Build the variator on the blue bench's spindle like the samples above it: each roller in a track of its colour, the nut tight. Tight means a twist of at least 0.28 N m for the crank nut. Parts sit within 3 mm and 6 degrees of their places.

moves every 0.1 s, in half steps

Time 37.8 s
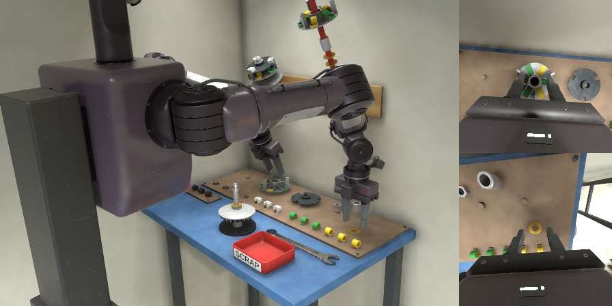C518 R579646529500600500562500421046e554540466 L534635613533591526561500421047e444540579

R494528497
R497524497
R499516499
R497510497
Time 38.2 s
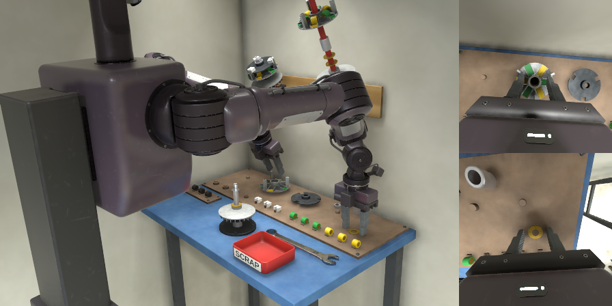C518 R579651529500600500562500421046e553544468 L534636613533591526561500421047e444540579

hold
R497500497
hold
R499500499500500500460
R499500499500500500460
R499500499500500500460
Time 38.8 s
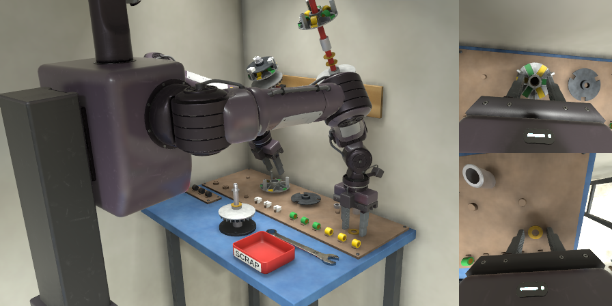C518 R579651529500600500562500421046e553544468 L534635613533591526561500421047e444540579

hold
R499500499500500500460
R496500499500500500470
hold
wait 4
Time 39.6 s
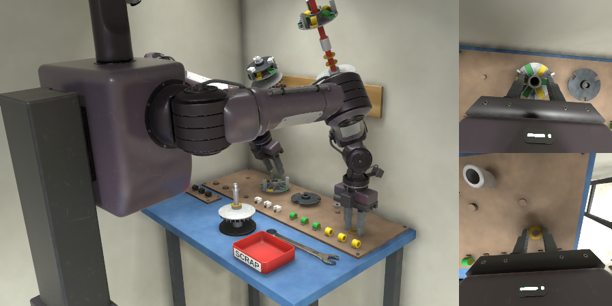C518 R579651529500600500562500421029e553544468 L534636613533591526561500421047e444540579

hold
R497488497
R493472498
R479444504500496500500
R455426508500492500500
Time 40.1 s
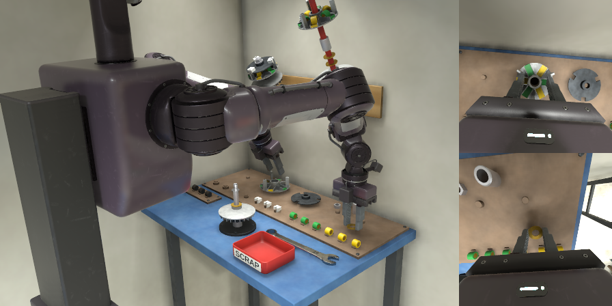C518 R577645529500600500563500422029e554540466 L534636613533591526561500421047e444540579

R429428513500488500500
R408440517500484500500
R399446520497482500500
R396448523499482501500e483468525
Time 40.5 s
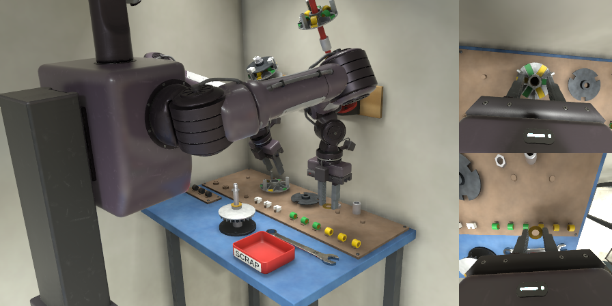C518 R559631533500600500571500430029e553532465 L534635613533591526561500421047e444540579

R395448524500482500500e480468528
R395448521500482500500e478472529
R394448523500484500500e474478536
R394452523499488501500e471480539
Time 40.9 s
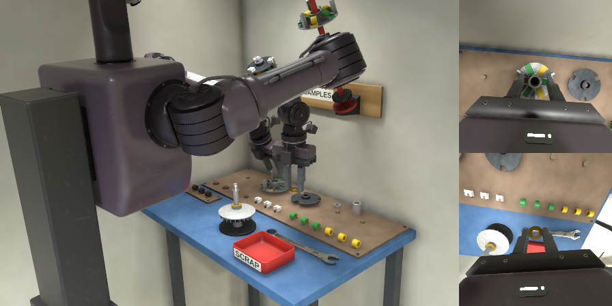C518 R536620539501600500580499440029e549525470 L534636613533591526561500421047e444540579

R391462523499500501500e461472546
R388472523500512500500e457472548
R388484525500526500500e456490552
R394496523501534501500e451494553
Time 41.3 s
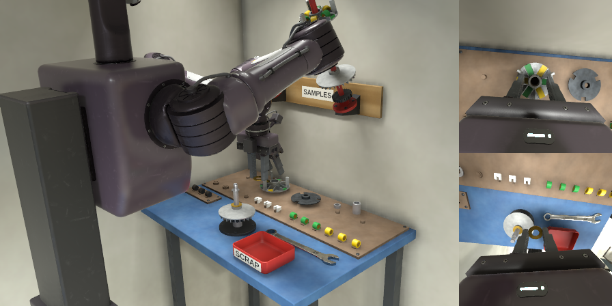C518 R512614545501600499574499433029e540520480 L534636613533591526561500421047e444540579

R414510517501530501500e458502546
R439518512500524500500
R470514504500514500500
R493504498501504501500
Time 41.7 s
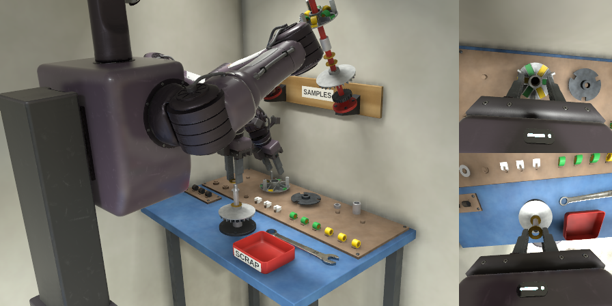C518 R498617548501600499561499421029e533521488 L534636614533591526561500421047e444540579

hold
hold
hold
hold
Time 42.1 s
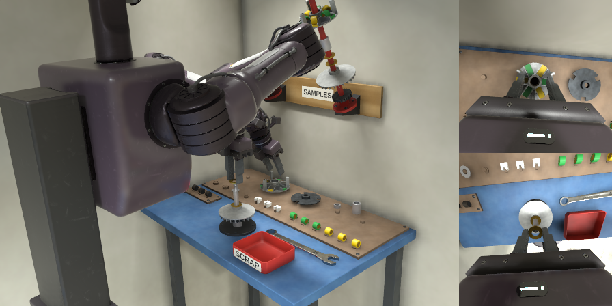C518 R498617548500600500561500421029e534521488 L534636613533591526561500421047e444540579

hold
R501500496
hold
hold
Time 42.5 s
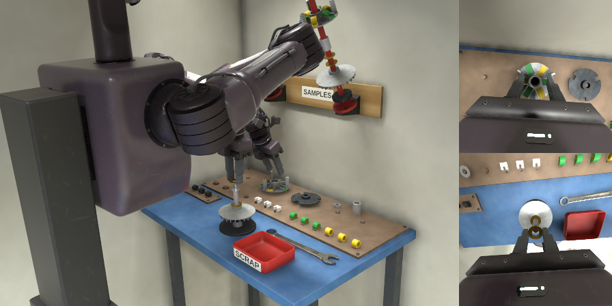C518 R499617548500600500561500421029e534521488 L534636614533591526561500421047e444540579

hold
R500500497
R500504497
R500510497
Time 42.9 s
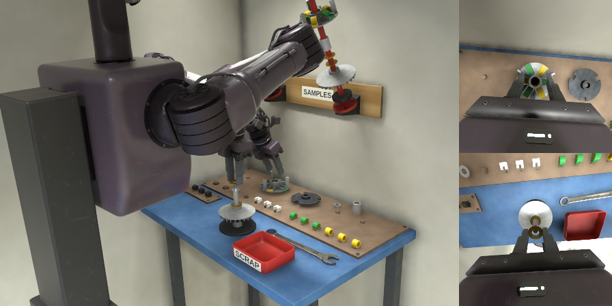C518 R499618548500600500561500421029e534521488 L534636613533591526561500421047e444540579

R500516497
R500522497
R497526497
R497528497
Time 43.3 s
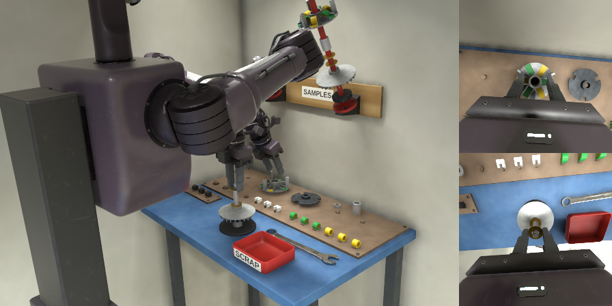C518 R498623548500600500561500421029e534524489 L534636613533591526561500421047e444540579

R500532497
R500544497
R499556496
R499542496
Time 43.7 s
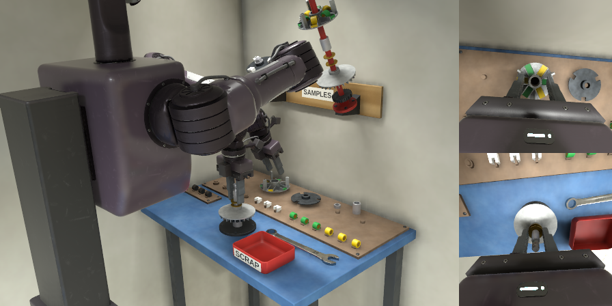C518 R499633548500600500561500421029e534530491 L534636614533591526561500421047e444540579

R500518497
R500504497
hold
R499500496
hold
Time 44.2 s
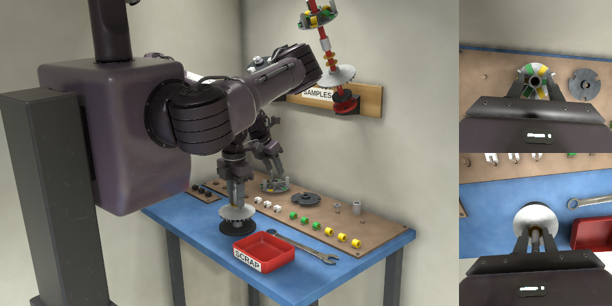C518 R499634548500600500561500421029e534532491 L534636614533591526561500421047e444540579

R500500497500500500513
hold
hold
hold
hold
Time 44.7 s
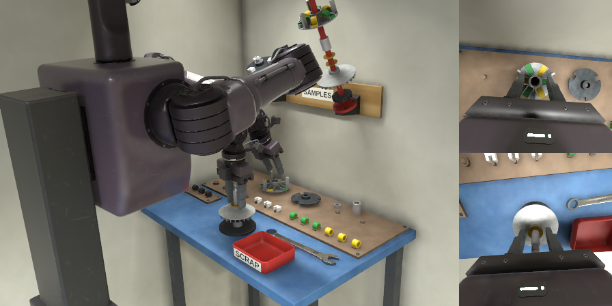C518 R499635548500600500561500421042e533532491 L534636613533591526561500421047e444540579

hold
R499496496
R499486496
R504480499501506499500
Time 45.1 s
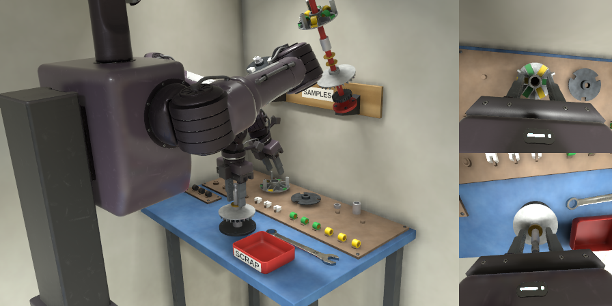C518 R499633548500600500561500421042e534531491 L534636613533591526561500421047e444540579

R531484512507536493500
R563494522511564489500e513506490
R593504524516560487500e519508485
R611512520517540486500e523510480
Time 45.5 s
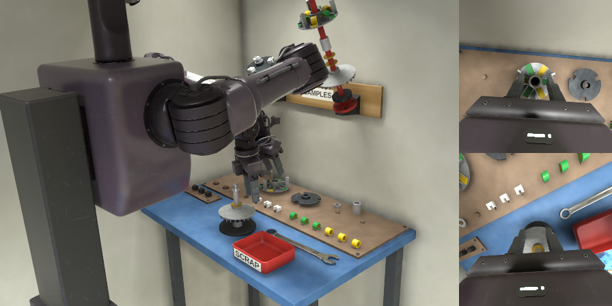C518 R514633553510599507527505404042e537531488 L534636614533591526561500421047e444540579

R619510513514514483500e524504476
R619504507512492483500e524496473
R619498507509482483500e523492472
R617498506507478482500
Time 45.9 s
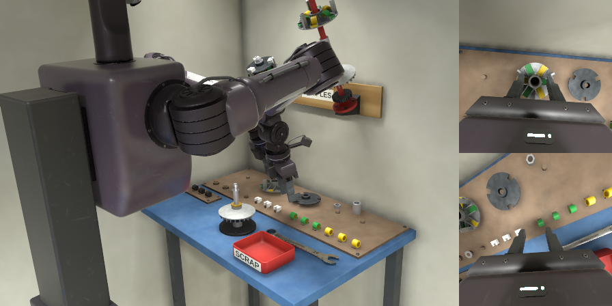C518 R540634555521597516533508406042e542530482 L534636613533591526561500421047e444540579

R617498506507478482500e523510475
R619498504504478482500e526524472
R619500504504478482500e524530473
R616500504506478480500e519526482
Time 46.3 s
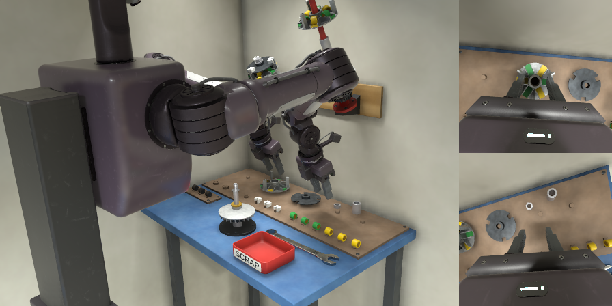C518 R567634557530592524549506413042e548533475 L534636613533591526561500421047e444540579

R607498504503480480500e514528480
R595500503503484483500e511532486
R581512502503486486500e507538490
R564522502502488487500e501540504
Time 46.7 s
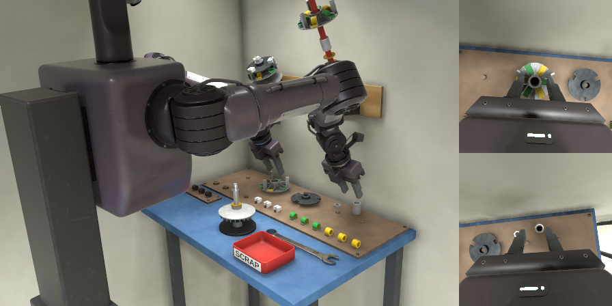C518 R587636558538588529560501420042e551539471 L534636613533591526561500421047e444540579

R534516500
R508504500501498496500
R497498497
hold
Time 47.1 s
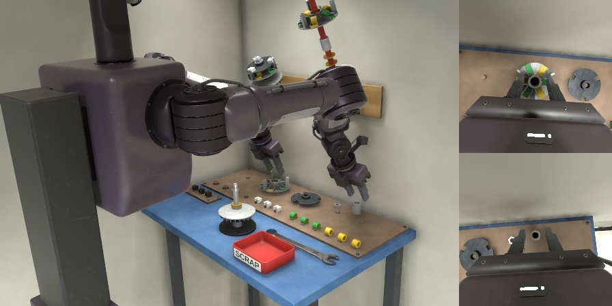C518 R590638558540587530561500421042e551542471 L534636613533591526561500421047e444540579

hold
hold
R496512499
R494524497
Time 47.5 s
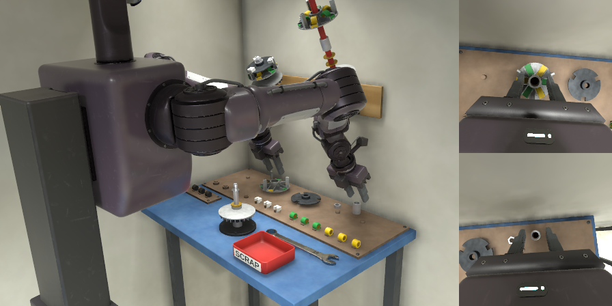C518 R590640558540587530561500421042e551542471 L534636613533591526561500421047e444540579

R494528497
R496524499
R497516497
R499508499
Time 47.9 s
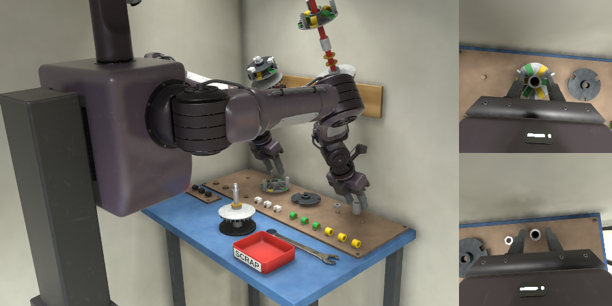C518 R590645558540587530561500421042e551545472 L534636613533591526561500421047e444540579

R499504499
hold
R497498497
R497498497500500500460
R499498496500500500460
R499498499500500500460
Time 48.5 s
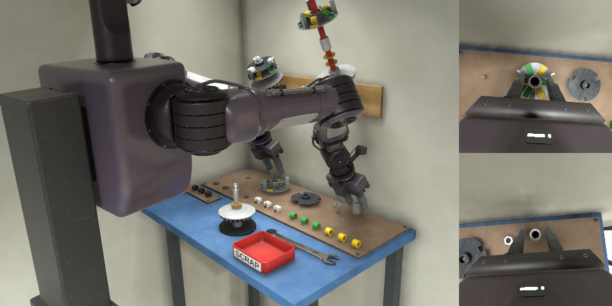C518 R589645558540587530561500421042e550546472 L534636613533591526561500421047e444540579

R499498499
R497498497500500500465
hold
hold
hold
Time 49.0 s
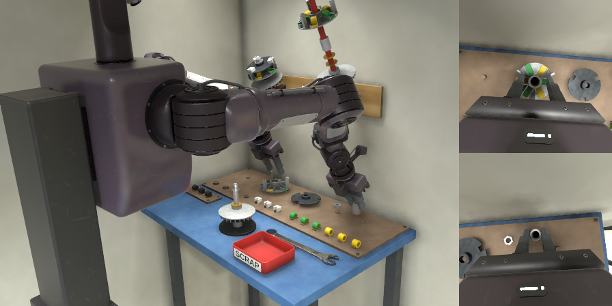C518 R589645558540587530561500421023e550546472 L534636613533591526561500421047e444540579

hold
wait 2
R499486499
R494470497
R473444493
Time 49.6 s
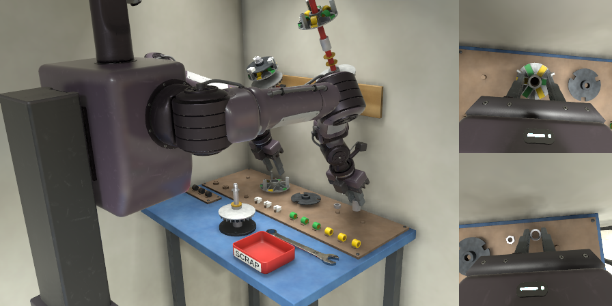C518 R588641558540587530561500421023e551544472 L534636613533591526561500421047e444540579

R446426488
R417430483
R396444479e500462494
R387452479e496468501
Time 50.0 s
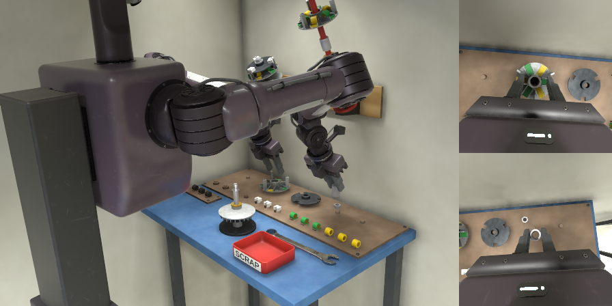C518 R570627554540586531561500421023e553534467 L534635613533591526561500421047e444540579

R384454479e491472508
R383454477e487474515
R381454476e483476522
R380454477e477474531
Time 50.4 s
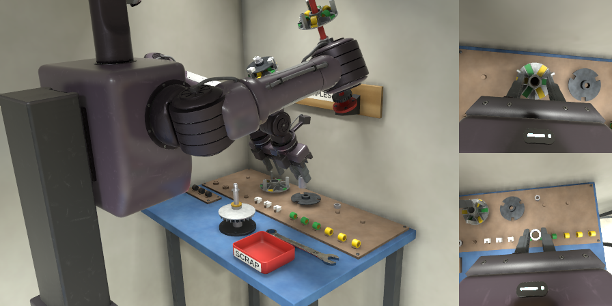C518 R545617550540586531562500421023e551528468 L534636613533591526561500421047e444540579

R380454477e461454543
R377458483e441432554
R377464486e421422560
R376474496e407430562
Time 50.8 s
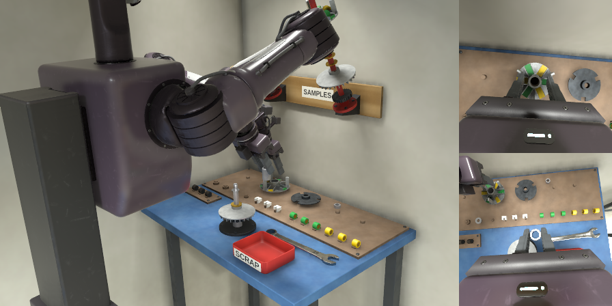C518 R519609547540586531561500421023e539514479 L534636613533591526561500421047e444540579

R383488503e409458561
R404506507e431494553
R432518508e456514540
R465516501
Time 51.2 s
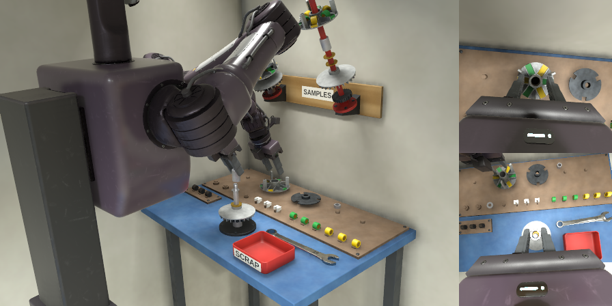C518 R500611549540587530561499421023e522510491 L534636614533591526561500421047e444540579

hold
R501498496501500501500
hold
hold
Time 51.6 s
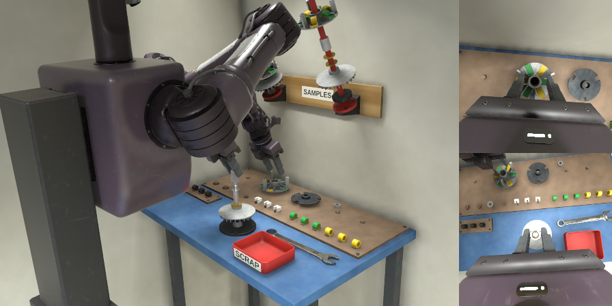C518 R500611548539587531561500421023e522511492 L534636613533591526561500421047e444540579

R497500497
R497504497
R500510497
R501516496
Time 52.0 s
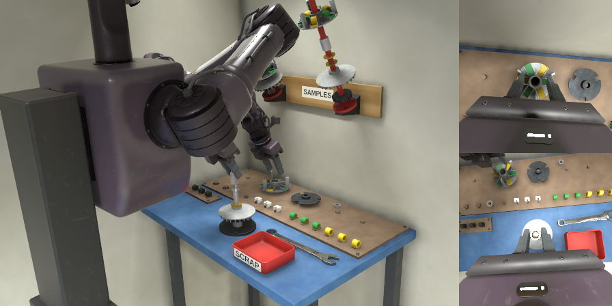C518 R499613548539587530561500421023e521511492 L534636614533591526561500421047e444540579

R501522496
R500526497
R499528499
R499530496
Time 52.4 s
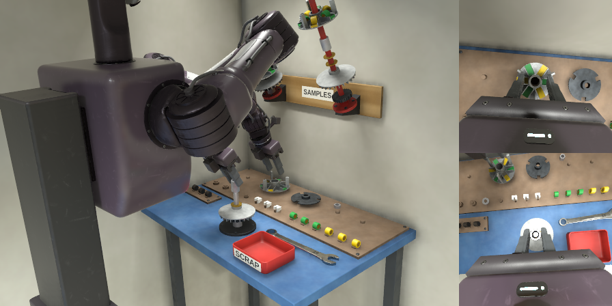C518 R499619548540587530561500421023e521515494 L534636613533591526561500421047e444540579

R500542497
R500552497
R500536497
R499516496
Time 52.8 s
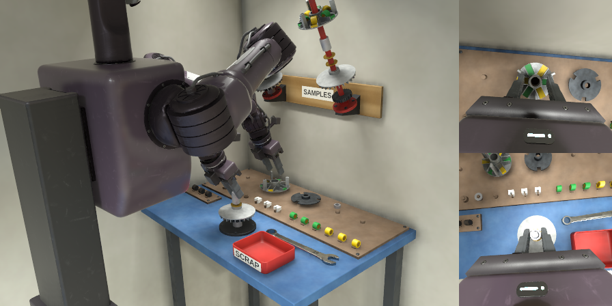C518 R500628549540587531561500421023e520521497 L534636614533591526561500421047e444540579

R499504496
hold
hold
hold
R500500497500500500513 L497514494
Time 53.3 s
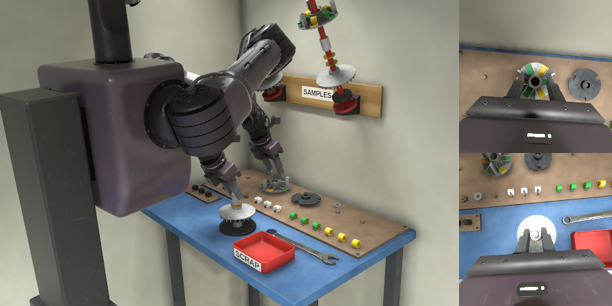C518 R499628548540587531561500421023e520521497 L534636614533591526561500421047e444540579

L494530491
L496538493
L499534496
L499524496
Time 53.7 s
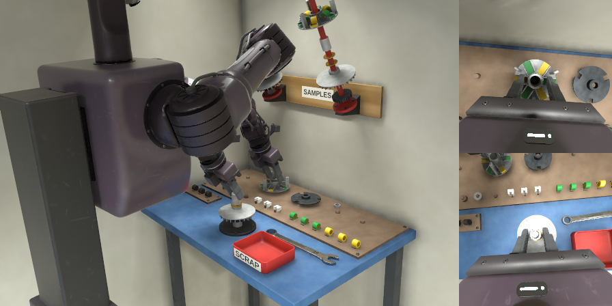C518 R499628548540587530561500421036e520521497 L533643613533591526561500421047e445545578

L500510497
L499502496
L499500496
hold
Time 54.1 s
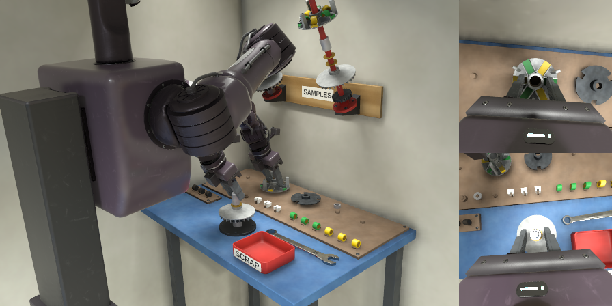C518 R499628548540587531561500421036e520521497 L533645613533591526561500421047e446546578

L500498497500500500460
L500498497500500500460
L499498496500500500460
hold
hold
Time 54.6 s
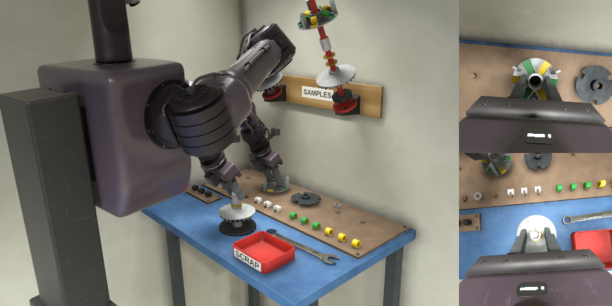C518 R499628548540587531561500421036e520521497 L533645613533591526561500421037e446546578

L499498499500500500463
hold
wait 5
R500488497 L500484497e509488494
R500472497 L500474497e506484497
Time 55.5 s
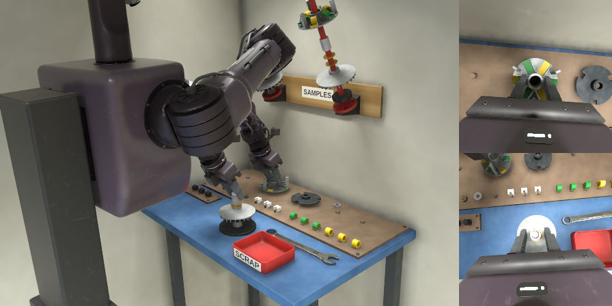C518 R499627549540587530561500421036e520521497 L533645613533591525561500421037e446545578

R499444496e506464483 L499478496
R503420494500500500494e512450472 L497488494
R527426488497500503500e533454457
R557450478496500504500 L499492493503502500500
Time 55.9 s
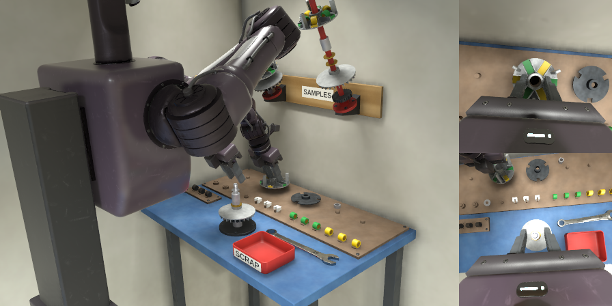C518 R502614548539587530561500421036e523512491 L533642613533591525561500421037e445543578

R585484473494500508500 L496466476507514504500
R604516466493500510500 L491436453511530509500
R608530462491500511500 L484428432517546514500e473450510
R604532460490500513500 L477436413521558516500
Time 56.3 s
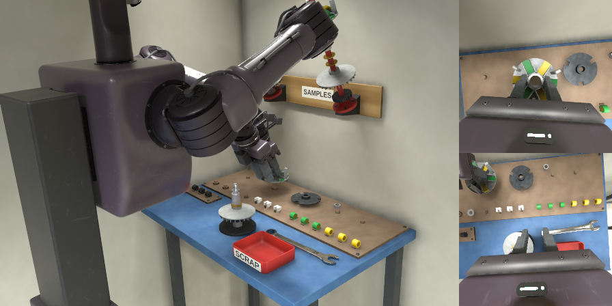C518 R523615541532591525561500421030e540511476 L531631604533591526543510410037e441534580

R601536463490500515500 L471442405520554514500
R601540463487500518500e545526443 L466446405515540513500
R598546463483500522500 L459450406
R592550466480500525500e530546474 L450452409500500500500
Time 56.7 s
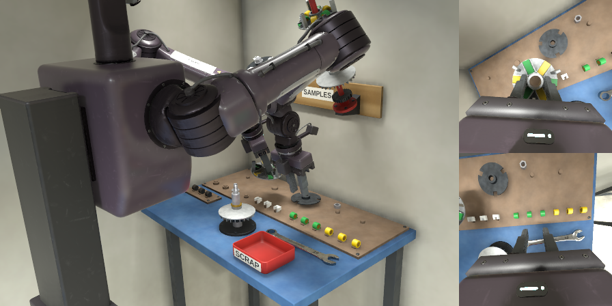C518 R545624533519597515561500421030e550517463 L524620584533590527514523404037e436523580

R580550470480500525500e524558490 L443456410492480494500
R564550474483500522500e516560504 L437460413486464491500
R545554481487500515500e508560514 L435460413483458488500
R530556485491500508500e504560518 L435460413483456488500
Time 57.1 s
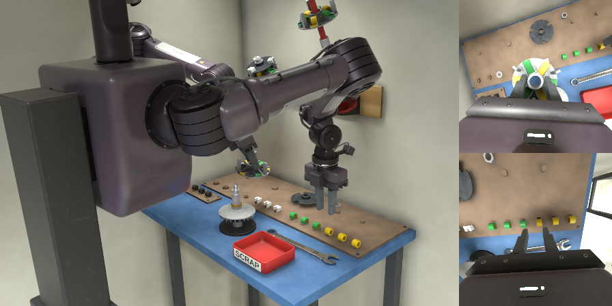C518 R560636528502600502561500421030e554529461 L512611565534590526535513407037e430518581

R513536493496500504500e501540513 L439466420485458490500e499472490
L446476430487464490500e506472486
R499498499 L461504449490474493500e513494493
L476528467493484496500
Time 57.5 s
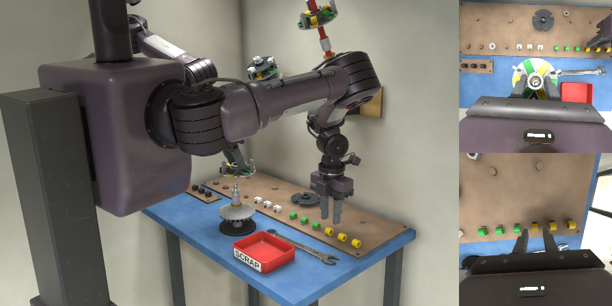C518 R562641527500600500561500421030e555534462 L501607550534590526558502419037e430513579

L489526486496492499500
hold
hold
hold
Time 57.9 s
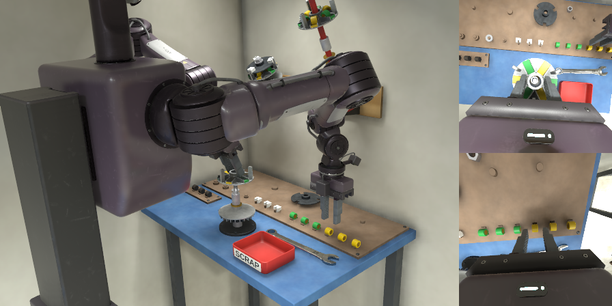C518 R562641527500600500561500421030e555534462 L500611549533591526561500421037e432515579

hold
hold
L497500497
L497502497
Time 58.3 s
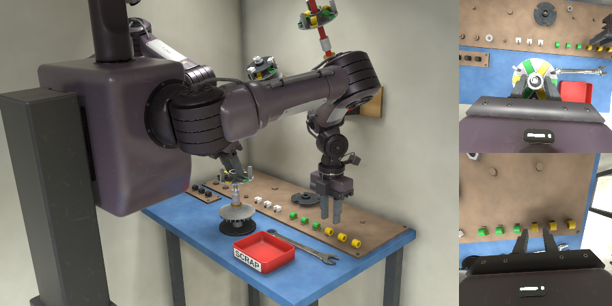C518 R562641527500600500561500421030e555534462 L499611548533591526561500421037e432515579

L496510499
L496516499
L499520499
L499524499
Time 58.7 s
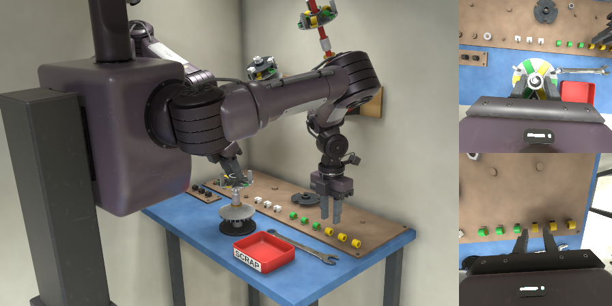C518 R562641527500600500561500421030e555534462 L499614548533591526561500421037e433517579

L499528499
L497530497
L497542497
L496552499
